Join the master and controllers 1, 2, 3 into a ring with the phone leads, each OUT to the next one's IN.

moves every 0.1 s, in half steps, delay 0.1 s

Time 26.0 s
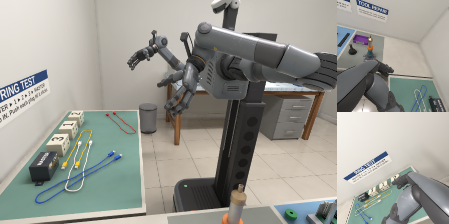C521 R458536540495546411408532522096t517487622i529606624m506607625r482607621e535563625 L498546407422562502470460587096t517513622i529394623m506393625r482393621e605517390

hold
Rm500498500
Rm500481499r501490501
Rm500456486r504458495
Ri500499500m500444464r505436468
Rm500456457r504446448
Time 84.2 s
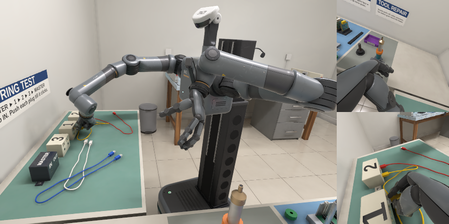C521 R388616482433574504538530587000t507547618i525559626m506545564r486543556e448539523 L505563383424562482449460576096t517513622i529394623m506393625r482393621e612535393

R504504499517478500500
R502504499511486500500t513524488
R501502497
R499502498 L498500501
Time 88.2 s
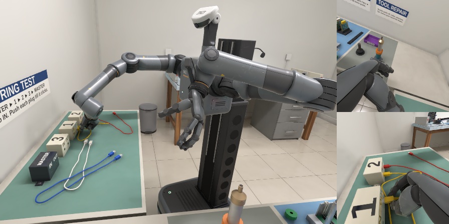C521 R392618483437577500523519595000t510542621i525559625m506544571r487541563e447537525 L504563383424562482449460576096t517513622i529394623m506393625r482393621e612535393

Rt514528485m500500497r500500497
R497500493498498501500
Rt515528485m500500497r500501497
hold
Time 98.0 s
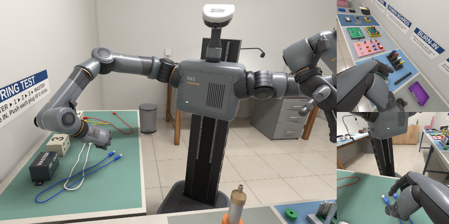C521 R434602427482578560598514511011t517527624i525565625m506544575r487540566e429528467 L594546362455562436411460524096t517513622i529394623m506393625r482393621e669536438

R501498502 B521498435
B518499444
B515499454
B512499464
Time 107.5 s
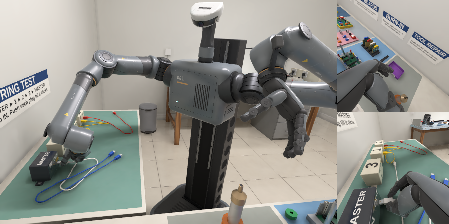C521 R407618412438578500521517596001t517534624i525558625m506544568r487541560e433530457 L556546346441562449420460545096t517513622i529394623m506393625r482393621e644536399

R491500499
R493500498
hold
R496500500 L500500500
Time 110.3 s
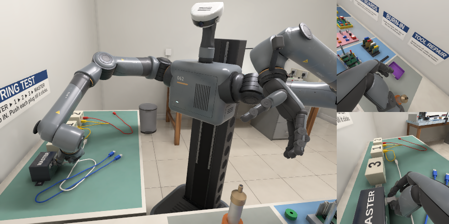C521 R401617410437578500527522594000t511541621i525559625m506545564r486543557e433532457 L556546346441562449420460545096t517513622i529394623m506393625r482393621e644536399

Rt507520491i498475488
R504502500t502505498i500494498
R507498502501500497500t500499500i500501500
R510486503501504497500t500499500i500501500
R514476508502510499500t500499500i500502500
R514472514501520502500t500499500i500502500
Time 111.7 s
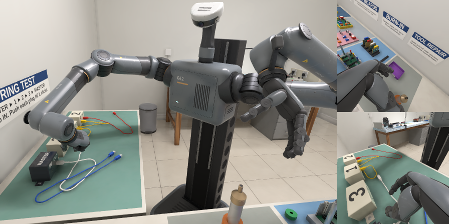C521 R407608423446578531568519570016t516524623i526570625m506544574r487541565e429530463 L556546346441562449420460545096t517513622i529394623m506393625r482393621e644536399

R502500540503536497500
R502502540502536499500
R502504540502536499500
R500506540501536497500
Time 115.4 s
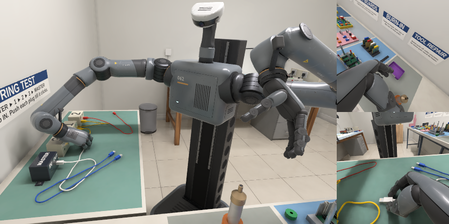C521 R407622456497577563598514488001t518535624i525561626m506544575r487540566e420540489 L556546346441562449420460545096t517513622i529394623m506393625r482393621e644536399

Rt499503498i500494497m500500499
Rt499506497i499491496m500500497r500500497
hold
Ri499493498m500500497r500500497
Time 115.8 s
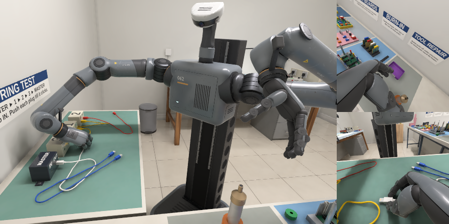C521 R407622456496577563598514488000t518535623i525560625m506544573r487540565e420540489 L556546346441562449420460545096t517513622i529394623m506393625r482393621e644536399

R499502503m500500497r500500497
R500492504499498498500m500500497r500500497
R501484504499494498500
R503478501500484500500t501504499i499495498m500500497r500500497
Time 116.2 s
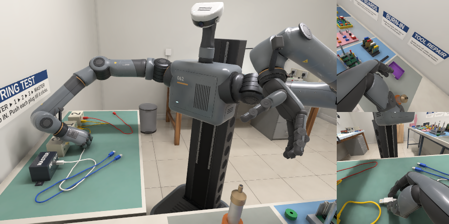C521 R406621457496577563598514490000t516536623i525559625m506544569r487540561e420540490 L555546346441562449420460545096t517513622i529394623m506393625r482393621e644536399

R504478500500476500500t502502500i500497499m500500497r500501498
R503476503500470500500m500500498
R503476503500466500500m500500501r500501501 L502500499
R505476507502464499500e504470499
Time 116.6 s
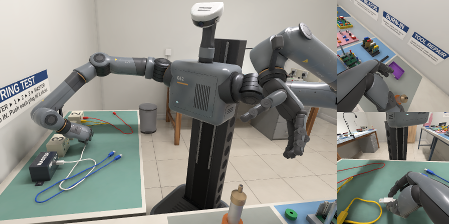C521 R407616457483578561599514509001t517534623i525559625m506544567r487541559e420536490 L556546346441562449420460545096t517513622i529394623m506393625r482393621e644536398

R505476509502464499500e504466500
R504476511500464500500
R503478514500464500500
R502480516502464499500 L499500503
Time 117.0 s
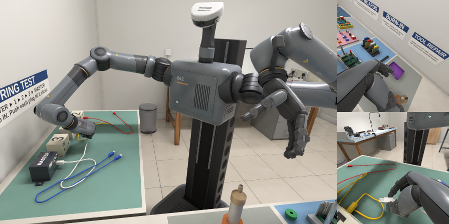C521 R407611459467578554592514536001t517534624i525559625m506544568r487542560e420529491 L556546346441562449420460545096t517513622i529394623m506393625r482393621e644536399

R503482518502464499500
R501484521500464500500
R500488523500466500500
R497494527500466500500
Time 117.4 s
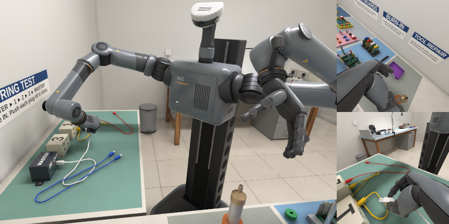C521 R407607463454578543579514560001t517534624i525559625m506544568r487542560e421524495 L556546346441562449420460545096t517513622i529394623m506393625r482393621e644536399

R495502527500464500500 L500500500
R492508524502464499500
R491512522502464499500
R490514519500464500500
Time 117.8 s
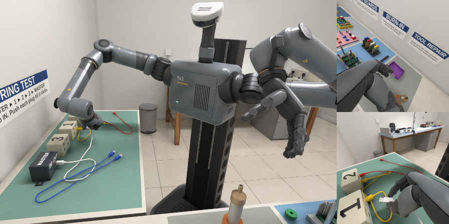C521 R405608468444578529560513579001t517534624i525559625m506544568r487542560e422521501 L556546346441562449420460545096t517513622i529394623m506393625r482393621e644536399

R491516516500464500500
R490518514500466500500
R490520512500464500500
R488520509500464500500
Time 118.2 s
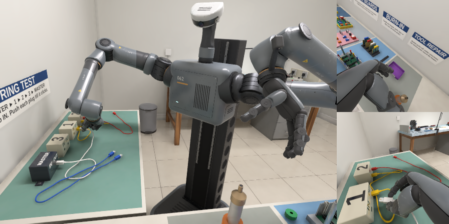C521 R403612471438578512536514592001t517534624i525559625m506544568r487542560e422520506 L556546346441562449420460545096t517513622i529394623m506393625r482393621e644536399

R488518507500466500500e503496514
R489518506500470500500
R491516504500476500500
R493514503500486500500e499512513
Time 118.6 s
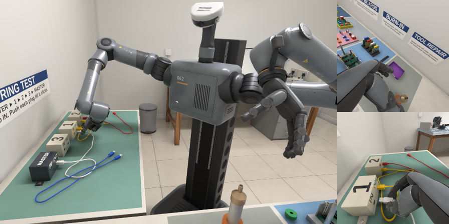C521 R400616472437578497512514598001t517534624i525559625m506544568r487542560e423519509 L556546346441562449420460545096t517513622i529394623m506393625r482393621e644536399

R492510501500494500500e498514511
R496506501
hold
R500500500
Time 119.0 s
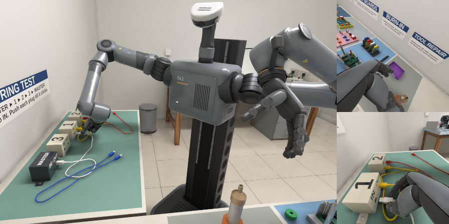C521 R399618472438578494508514599001t517534624i525559625m506544568r487542560e422521511 L556546346441562449420460545096t517513622i529394623m506393625r482393621e644536399

hold
R498500501500498500500
R496498501495496498500
R494494500492494496500
R494494500492492495500
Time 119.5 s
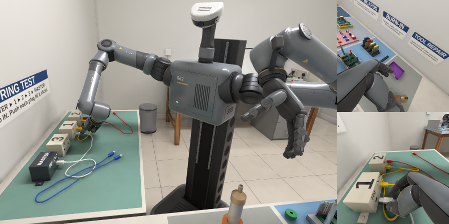C521 R398618472439578491506516598001t517534624i525559625m506544568r487542560e423521512 L556546346441562449420460545096t517513622i529394623m506393625r482393621e644536399

R494496500492494495500
R492498501
R491498499
R493500498
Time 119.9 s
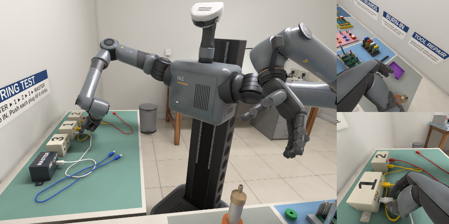C521 R397617472441579485503520598001t517534624i525559625m506544568r487542560e424520518 L556546347441562449420460545096t517513622i529394623m506393625r482393621e644536399

R493500498
R493500498
R493500498
R494500500
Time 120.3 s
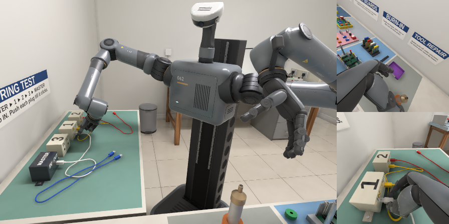C521 R396617472441579485503520598001t517534624i525559625m506544568r487542560e424520517 L556546347441562449420460545096t517513622i529394623m506393625r482393621e644536399

Rt502505498r500500501
Rt502506498i500496499
Rt502507498i500495499m500500499r500500499
Rt502505499i500496499m500500498
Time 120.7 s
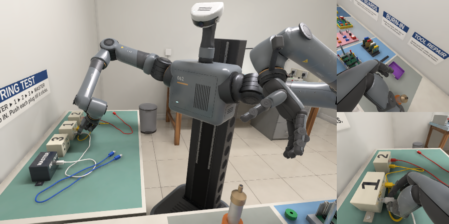C521 R395617472441579485503520598000t517535623i525560625m506544568r487542561e424520518 L556546346441562449420460545096t517513622i529394623m506393625r482393621e644536399

Ri500495499
R499500498500502500500t502512496i499488495
R497502497496506500500t504524490i498477489
R494502496491510499500t505531485i498470484r500500499
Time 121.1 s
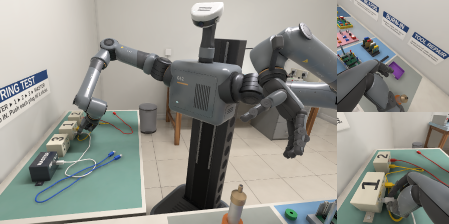C521 R395617472441579486504521598000t517536623i525559625m506544566r487542559e424520517 L556546347441562449420460545096t517513622i529394623m506393625r482393621e644536399

R493500494489512498500t505527488i498474487m500501498r500501498
R491502493488514496500t507529486i498471485
R488502490488516496500t508531484i497468482m500501498r500501498
R482502487486516497500t509532483i497466481 L499500498
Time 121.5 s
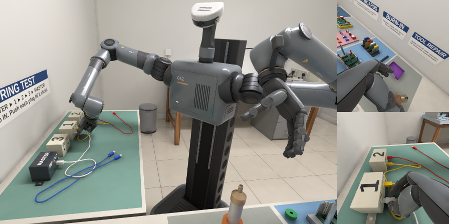C521 R394617471441580486515528595000t514538622i525559624m506545565r486542558e424520518 L556545347440562449420460545096t517513622i529394623m506393625r482393621e644536399

R478502487487514499500i497466480m500500499
R474502486489512498500
R471504485491508499500t512530484
R471504485494504500500t510529485 L497502497
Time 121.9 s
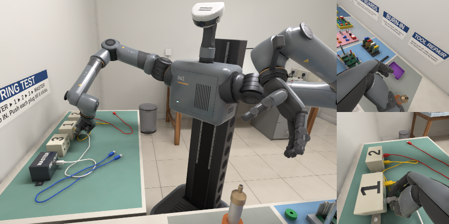C521 R392617470441580487527535590000t511541620i525559625m506545564r486543557e424521519 L556545347440562449420460545096t517513622i529394623m506393625r482393621e644537399

R475506486
R483506489501494502500
R491506493508482504500
R497504497515474505500
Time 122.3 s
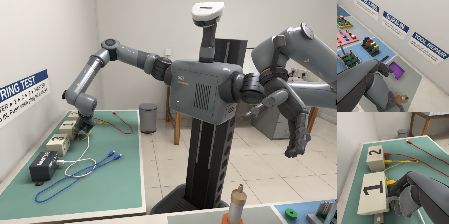C521 R391617470441580487526534590000t509542620i525560625m506545563r486543557e424521519 L557545347440562449420460545096t517513622i529394623m506393625r482393621e644537399

R499504498517474504500
R502504499512480504500
R499502498505488502500 L497500499
R499502498 L496500500
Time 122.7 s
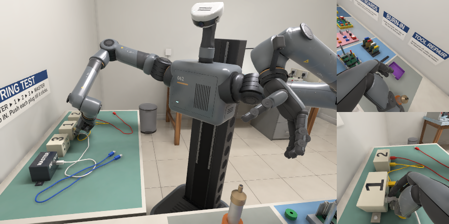C521 R391617470441579486511526596000t512541621i525560625m506545563r486543557e424521517 L556546346441562449420460545096t517513622i529394623m506393625r482393621e644537399

hold
hold
Rt505517493i499479491
R499498498t501502500i500498500
R505488496500502500500t500499500i500501500
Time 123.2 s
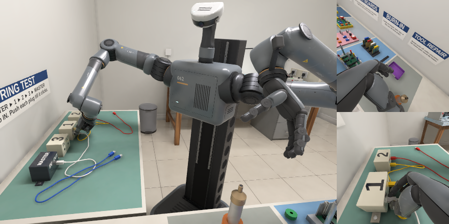C521 R391617470441579486511525596000t512540621i525560625m506545563r486543557e424521518 L556546347441562449420460545096t517513622i529394623m506393625r482393621e644536399

R512478493501510502500t500499500i500501500
R520474490500518506500t500498499i500501499
R523476487501526508500t500497500i500502500e494492468
R522480485500530513500t502489501i501507500m500499505r500499504
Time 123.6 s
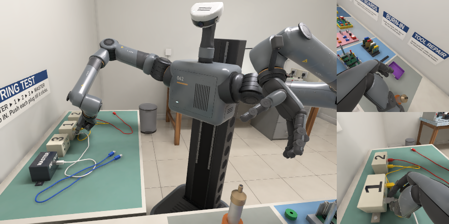C521 R394613470438578490517526595000t511539621i525562625m506545563r486543557e424520517 L556546347441562449420460545096t517513622i529394623m506393625r482393621e644536399

R523484481501530519500t504487502i501507500m500498507r500498506
R523488481501530521500t504488502m500499508r500498507
R524488478503530520500m500500506r500499506
R525488476503532520500t502497501m500501504
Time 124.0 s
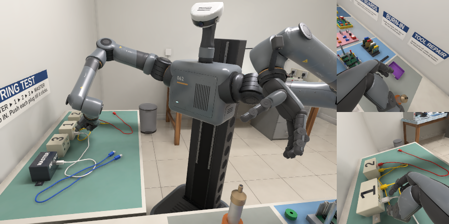C521 R398609466428569506535528589012t515527623i525569625m506543570r487541562e422520507 L556546346441562449420460545096t517513622i529394623m506393625r482393621e644536399

R524490474504532518500m500501503r500500503
R524492472505534513500m500500502
R525492469505536509500
R525492469503536503500
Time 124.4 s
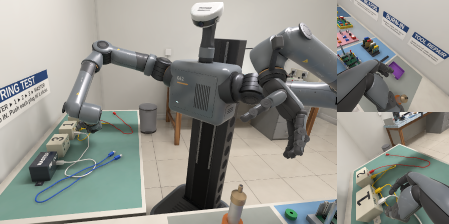C521 R404606461424559527552531579016t516524624i526569625m506544574r487540566e421523494 L556546346441562449420460545096t517513622i529394623m506393625r482393621e644536399

R527494469500536500500
R525494469502536499500e506508459
R524496467502536499500e510500453
R523496466499536498500e509506460
